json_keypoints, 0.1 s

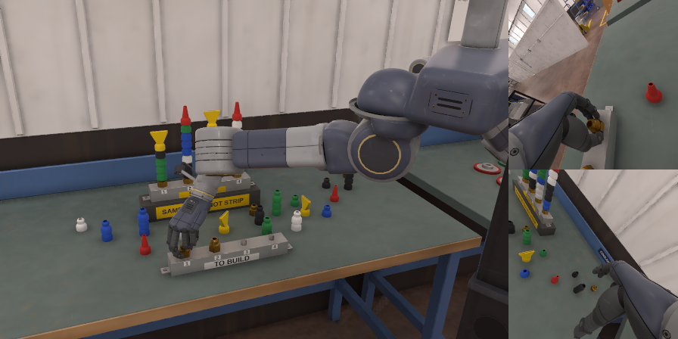R 408 -418 1107, 0 0 -100, 100 0 0, 96, tips 15 -12 123, 24 105 124, 6 106 125, -10 40 66, -21 39 60. L 556 258 909, 0 2 -100, 16 -99 -2, 25, tips 15 -26 125, 24 -66 126, 7 -67 126, -10 -40 66, -21 -39 60. Base. Camera -221 866 1555, 61 -68 -40, -74 -67 2
{"right": {"points": [407.9, -418.0, 1226.6, 349.6, -417.7, 1106.7, 465.6, -417.7, 1106.4], "thumb": [15.1, -12.3, 123.0], "index": [23.9, 105.4, 124.4], "middle": [5.9, 106.3, 125.3], "ring": [-9.9, 40.1, 66.1], "little": [-21.2, 38.8, 59.8]}, "left": {"points": [556.2, 255.4, 1028.8, 559.5, 235.3, 908.4, 552.4, 279.8, 909.2], "thumb": [14.8, -26.4, 125.0], "index": [24.0, -66.0, 126.0], "middle": [6.8, -66.8, 125.9], "ring": [-9.7, -40.1, 65.8], "little": [-21.5, -39.1, 59.6]}, "base": [0.0, 0.0, 0.000]}

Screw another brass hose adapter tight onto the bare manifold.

{"right": {"points": [407.8, -417.9, 1226.5, 349.5, -417.8, 1106.7, 465.5, -417.6, 1106.4], "thumb": [14.9, -12.0, 123.1], "index": [23.5, 105.5, 124.3], "middle": [5.4, 106.3, 125.3], "ring": [-10.0, 40.2, 65.8], "little": [-21.2, 39.0, 59.8]}, "left": {"points": [556.0, 255.0, 1028.5, 558.4, 242.7, 908.3, 554.0, 271.8, 908.8], "thumb": [15.3, -35.3, 122.5], "index": [23.0, -61.6, 124.5], "middle": [5.8, -62.8, 123.9], "ring": [-9.8, -40.0, 64.7], "little": [-21.5, -39.3, 59.3]}, "base": [0.0, 0.1, 0.000]}
